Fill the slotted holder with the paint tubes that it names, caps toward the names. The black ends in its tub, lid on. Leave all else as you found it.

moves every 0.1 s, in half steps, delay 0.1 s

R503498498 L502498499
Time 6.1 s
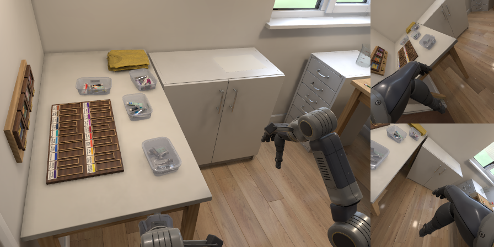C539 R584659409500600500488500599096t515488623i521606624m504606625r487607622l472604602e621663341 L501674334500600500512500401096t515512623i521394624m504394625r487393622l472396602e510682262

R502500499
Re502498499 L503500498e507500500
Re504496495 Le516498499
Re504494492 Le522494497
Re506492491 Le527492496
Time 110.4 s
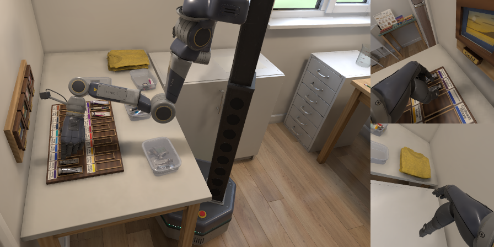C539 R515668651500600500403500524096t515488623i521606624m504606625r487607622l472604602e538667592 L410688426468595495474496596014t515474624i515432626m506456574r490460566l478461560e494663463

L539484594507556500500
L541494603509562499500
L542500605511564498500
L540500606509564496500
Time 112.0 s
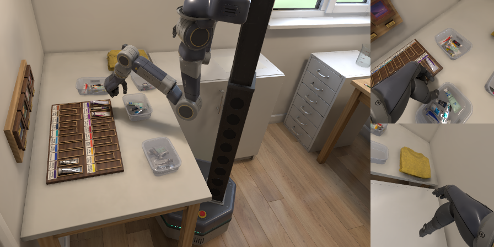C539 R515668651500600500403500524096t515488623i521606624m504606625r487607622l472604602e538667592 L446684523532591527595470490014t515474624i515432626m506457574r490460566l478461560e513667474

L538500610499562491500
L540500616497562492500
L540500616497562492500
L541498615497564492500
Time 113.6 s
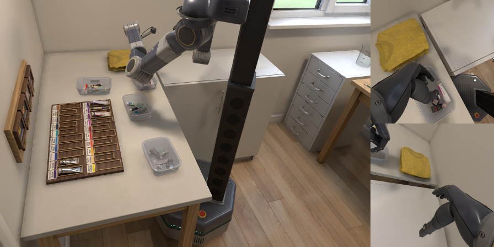C539 R515668652500600500403500524096t515488623i521606624m504606625r487607622l472604602e538667593 L468688582542585467524454414014t515474624i515432626m506457574r490460566l478461560e468646501

L508510504503512501500
L505522504503510501500
L503536501500506500500e501500502
L503542498
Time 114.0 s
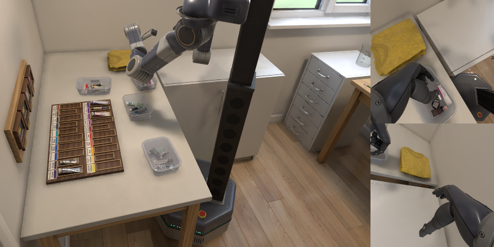C539 R515668652500600500403500524096t515488623i521606624m504606625r487607622l472604602e538667593 L469692583539585465519455413014t515474624i515432626m506457574r490460566l478461560e469646502

L501540497
L501528497
L503514498
L504504495
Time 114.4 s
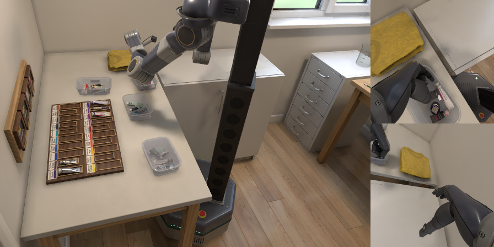C539 R515668652500600500403500524096t515488623i521606624m504606625r487607622l472604602e538667593 L469699583539585464518455413014t515474624i515432626m506457574r490460566l478461560e470647502

L503500493
L499498488
L496498483
L495498482
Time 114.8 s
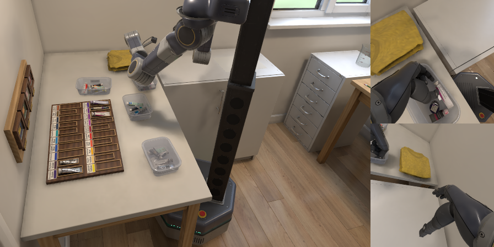C539 R515668652500600500403500524096t515488623i521606624m504606625r487607622l472604602e538667593 L469700581539585465518455413014t515474624i515432626m506457574r490460566l478461560e470648500

L497500481
L497500481
L497498481
L498498482
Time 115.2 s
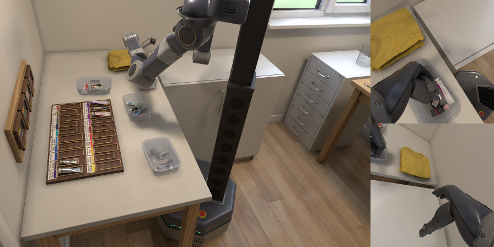C539 R515668652500600500403500524096t515488623i521606624m504606625r487607622l472604602e538667593 L468700578539585465518455413014t515474624i515432626m506457574r490460566l478461560e470649498

L498500482
L500500486
hold
L503498501
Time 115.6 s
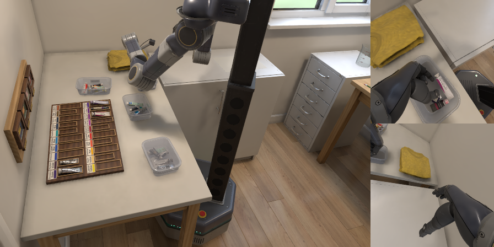C539 R515668652500600500403500524096t515488623i521606624m504606625r487607622l472604602e538667593 L467700575539585465518455413014t515474624i515432626m506457574r490460566l478461560e471650495

L504498507
L514498510
L524498508
L525498498
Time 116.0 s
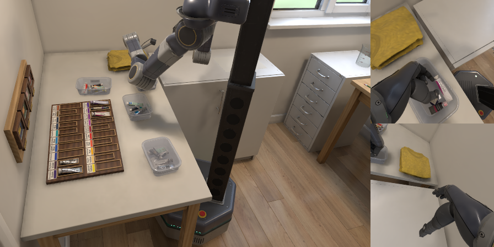C539 R515668652500600500403500524096t515488623i521606624m504606625r487607622l472604602e538667593 L470700577539585464518455413014t515474624i515432626m506457574r490460566l478461560e472650497

L518498488
L513500479
L510500476
L504500481
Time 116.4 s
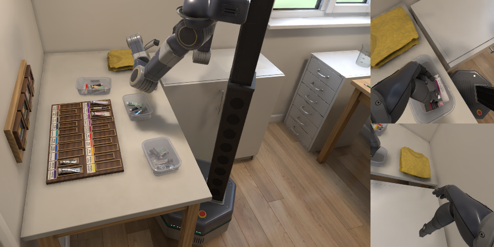C539 R515668652500600500403500524096t515488623i521606624m504606625r487607622l472604602e538667593 L473700574539585465518455413014t515474624i515432626m506457574r490460566l478461560e474653493

L497500485
L491498487
L489498488
L493498493
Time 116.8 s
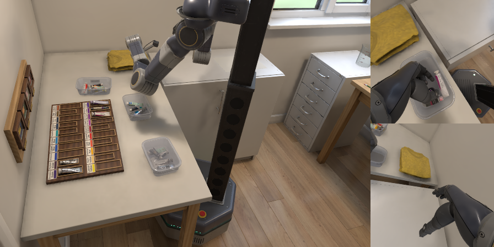C539 R515668652500600500403500524096t515488623i521606624m504606625r487607622l472604602e538667593 L471700571539585465518455413014t515474624i515432626m506457574r490460566l478461560e474653491

hold
L501500497
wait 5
L501498494l501499500
hold
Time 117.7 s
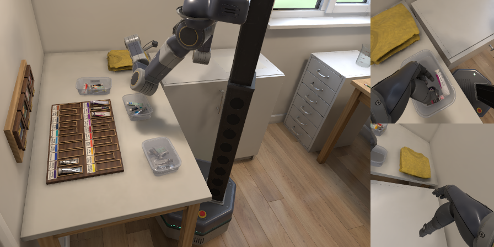C539 R515668652500600500403500524096t515488623i521606624m504606625r487607622l472604602e538667593 L471700571539585464518455413014t515474624i515432626m506457574r490460566l478461560e474653491

hold
hold
L502490499
L502478499i500502499
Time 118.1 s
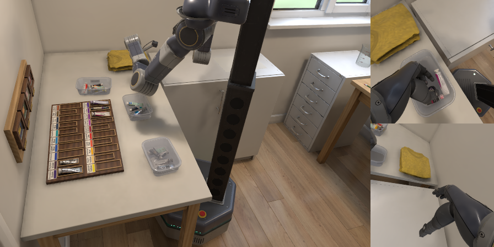C539 R515668652500600500403500524096t515488623i521606624m504606625r487607622l472604602e538667593 L471699570539585464518455413014t515474624i515432626m506457574r490460566l479461560e474653491

L502454499t500499501i500501500e484486501
L501434497501504502500
L500436500506514506500
L498448504511526509500
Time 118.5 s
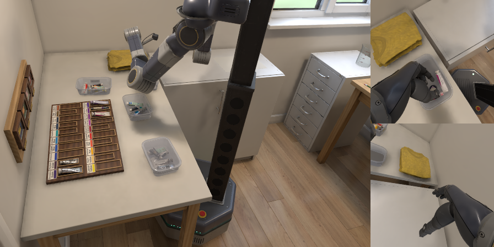C539 R515668652500600500403500524096t515488623i521606624m504606625r487607622l472604602e538667592 L471689570537586464517456412013t515473625i515433626m506457574r490460566l479461560e471651491

L497470507517540515500
L497488507524550518500
L496496508529556514500
L494498506531558513500
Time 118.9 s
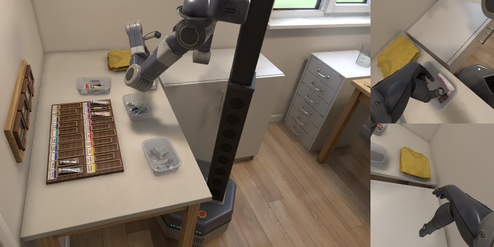C539 R515668652500600500403500524096t515488623i521606624m504606625r487607622l472604602e538667592 L469684573514595471486473405013t515473625i515433626m506457574r490460566l479461560e469649490

L493498504531558510500
L493500504533556506500
L491510504531552503500
L492518503526544499500
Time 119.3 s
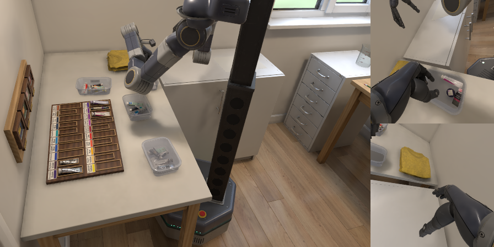C539 R515668652500600500403500524096t515488623i521606624m504606625r487607622l472604602e538667592 L467684575501599489452491413013t515473625i515433626m506457574r490460566l479461560e469650488

L497518502516530499500
L498512501510516500500
hold
hold
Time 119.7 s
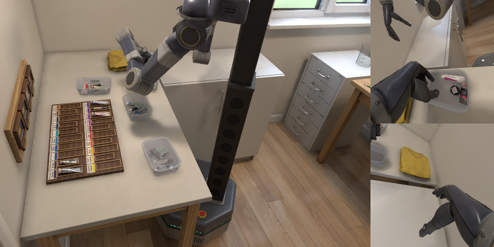C539 R515668652500600500403500524096t515488623i521606624m504606625r487607622l472604602e538667592 L465688576500600501436500423013t515473625i515433626m506457574r490460566l479461560e470651487

L501500497
hold
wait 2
L502486496501506502500t501507500i500493500
L503476493504514502500t501515500i500485500e484488498
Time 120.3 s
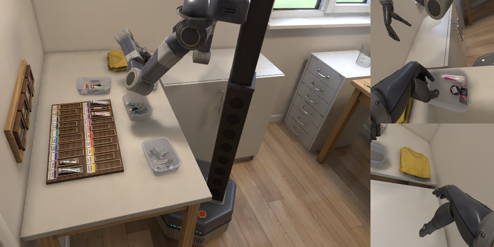C539 R515668652500600500403500524096t515488623i521606624m504606625r487607622l472604602e538667592 L465688576500600500436500423013t515473625i515433626m506457574r490460566l479461560e469650487

L502478489509530506500t500523499i500478499
L502486482516546509500t500526499i500475499
L502494477520560508500t500523499i500478499
L500500478522564507500
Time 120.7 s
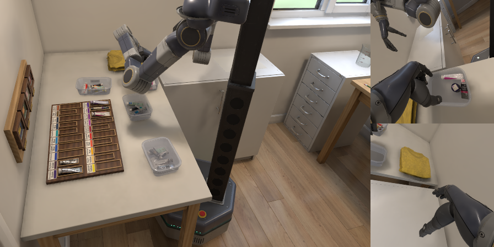C539 R515668652500600500403500524096t515488623i521606624m504606625r487607622l472604602e538667593 L465684575496600508421502439046t515495625i515411625m506457574r490460566l479461560e467649486

L498510479522562504500
L499518481520556501500
L501518487514538500500
L502512492507520500500
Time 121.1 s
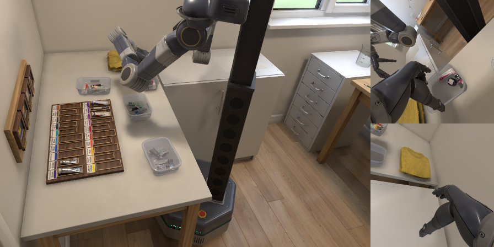C539 R515668652500600500403500524096t515488623i521606624m504606625r487607622l472604602e538667593 L465686571501597525402506481068t515509624i515397625m506457574r490460566l479461560e465647487

L502506496503508501500
hold
L501500497
hold
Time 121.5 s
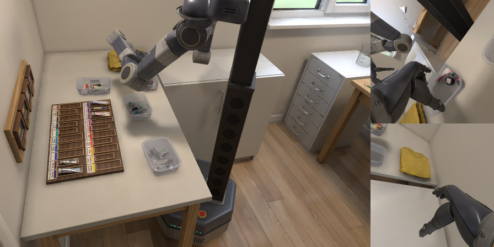C539 R515668652500600500403500524096t515488623i521606624m504606625r487607622l472604602e538667593 L465688570503596528401506490068t515509624i515397625m506457574r490460566l479461560e465647488

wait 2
L499504498500506500500
L499510498500510500500
L499526498
L501540497
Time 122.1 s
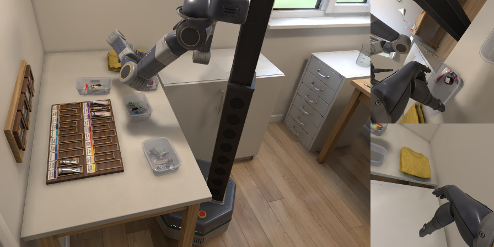C539 R515668652500600500403500524096t515488623i521606624m504606625r487607622l472604602e538667593 L465689571504596528400506494068t515509624i515397625m506457574r490460566l479461560e465646489

L502546496
L501544497
L502532499
L502516499e498498501
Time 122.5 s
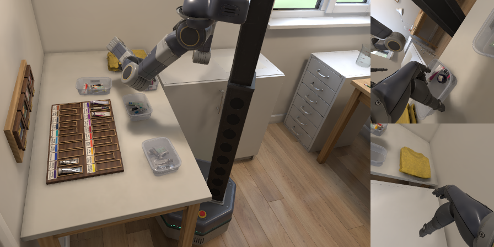C539 R515668652500600500403500524096t515488623i521606624m504606625r487607622l472604602e538667593 L465699570504596527400506494068t515509624i515397625m506457574r490460566l479461560e467648490

Le494496499
L501502497
hold
Lt499498501i500503501
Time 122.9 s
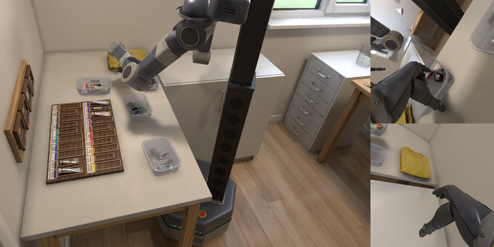C539 R515668652500600500403500524096t515488623i521606624m504606625r487607622l472604602e538667593 L465700570505596528400506494068t515510624i515396624m506457574r490460566l479461560e466647490

Lt500494502i501505502m500500499r500500499l500500499
Lt500492502i501506502m500500497r500500497l500500497
L501500497t500492502i500507502
L498502497t500495501m500500497r500500497l501500497
L496502498t500495501i501506502m500500497r500500497l501500498
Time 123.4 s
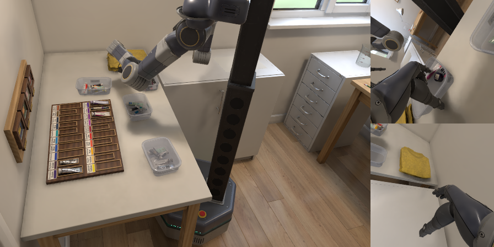C539 R515668652500600500403500524096t515488623i521606624m504606625r487607622l472604602e538667593 L464700570505596528400507494062t515504625i514398625m506457571r490460563l479460557e466647490

L496502498t500497500m500500497r500500497l500500498
L496502498t500497500i501506502m500500497r500499497l500500498
L493502497499500503500i501507502m500500497l500499498
L493502497t500498500i501507502m500500497r500499498
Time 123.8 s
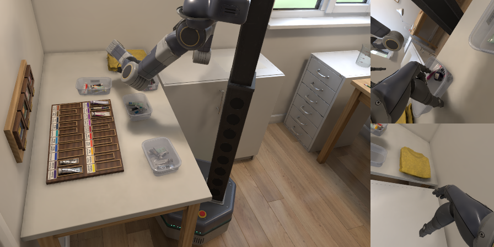C539 R515668652500600500403500524096t515488623i521606624m504606625r487607622l472604602e538667593 L464700570505596528400507495057t515500626i514399625m506457568r490460560l479460554e466647490

L493502497m500499498r500499498l500499498
Li501505501m500499498
Lt500501500i501503501m500499499r500499499
L499496498t500499500i501503501r500499500
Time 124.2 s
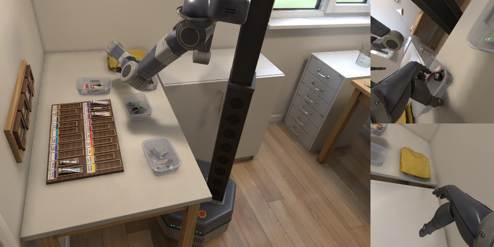C539 R515668652500600500403500524096t515488623i521606624m504606625r487607622l472604602e538667593 L463700570505596528400507495054t515498626i514403626m506456565r490459558l478459552e465646491

L496488498t500498500i501504501
L496466498
L498450497
L501464497t500508498i500495498m500500506r500501505l500501504
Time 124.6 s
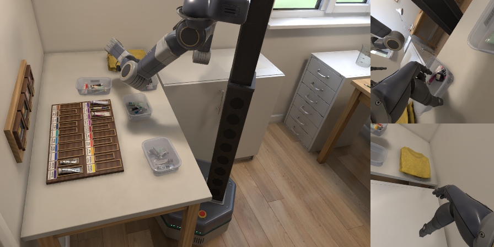C539 R515668652500600500403500524096t515488623i521606624m504606625r487607622l472604602e538667593 L462696570504596528400506495050t515496626i515407627m506455564r490458558l478459552e464645490

hold
L502498499t500507499m500500506
Lm500501505r500500502l500500502
Lr500500502
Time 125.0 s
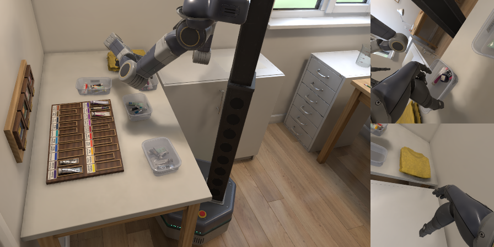C539 R515668652500600500403500524096t515488623i521606624m504606625r487607622l472604602e538667593 L462693570504596528400506495061t515505624i515402625m506456571r490459563l478460556e464645490

Ll500500502
L502496496t500496500i500505500r500501503l501501503
L502486496t500488500i500513500
L502474499497498499500i500512500
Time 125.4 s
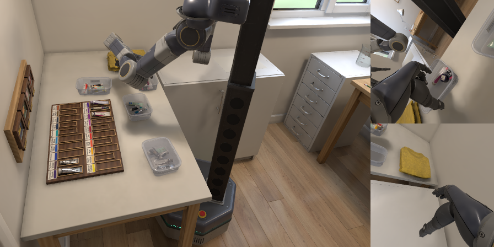C539 R515668652500600500403500524096t515488623i521606624m504606625r487607622l472604602e538667593 L462692570504596528400506495059t515504625i515403625m506457574r490459565l478460558e464645490

L508460504490490500500t500489500i500512500
L514454510481480496500t500489500i500512500
L523468516466468492500t500489500i500512500
L526488521456460489500t500490500i500512500
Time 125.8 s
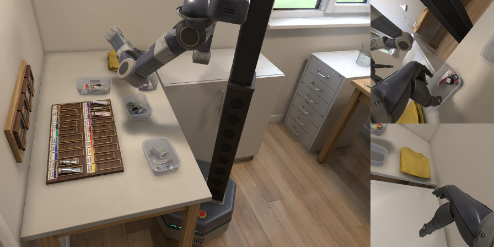C539 R515668652500600500403500524096t515488623i521606624m504606625r487607622l472604602e538667593 L463684572504598517402507483033t515488625i515422625m506457574r490460566l479461560e462642494

L526508521456458484500t500491500i500505500e498482540
L521518517462460482500t500491500i500505500
L514518510475472488500t500500499r500500499
L509512503488486493500t500496499i500509499m500500498r500500498l500499498
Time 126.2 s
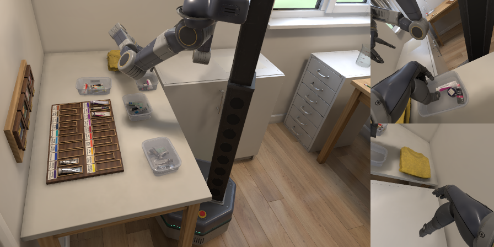C539 R515668652500600500403500524096t515488623i521606624m504606625r487607622l472604602e538667592 L469686575515598488412507453018t515477625i515430625m506457574r490460566l479461560e462640501

L504506499t499500500i500501500m500500501r500499500l500499500
Lt500495499i500503499m500500499r500500499l500500499
Lt500499500i500498500m500500501r500500501l500501501
Lt500499500i500502500
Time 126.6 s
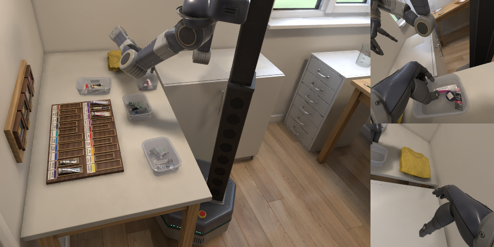C539 R515668652500600500403500524096t515488623i521606624m504606625r487607622l472604602e538667592 L469687575517598486414508450014t515474624i516434625m506457573r490460566l478461559e463640501

L502500499500500500500t500496499i500506499m500500498r500500498l500500499
Lt500495499m500500497r500500497l501500497
Lt500500501i500497501m500500501r500500501l501500500
L502498496t500502501r500500502
Li499495501
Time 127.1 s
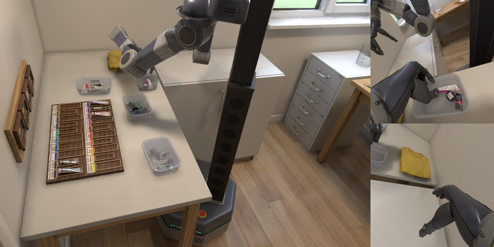C539 R515668652500600500403500524096t515488623i521606624m504606625r487607622l472604602e538667592 L470688576517597486414508449010t515472624i516436625m506457573r490460565l479461558e463640501

Ll500500501
Lt500499500i500501499
L502500499506502501500i500501500
L502506499510506500500
L502516499518514502500
